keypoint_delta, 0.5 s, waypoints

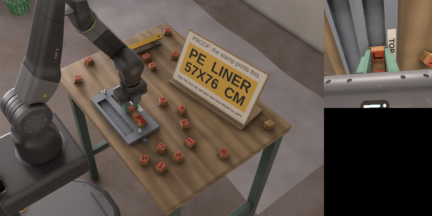R -116 1083 945, -4 100 4, 81 1 59, 28. Base. Camera 1114, 0 75 66, 100 0 0

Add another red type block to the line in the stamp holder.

R502487499486499492513500510 B500500500
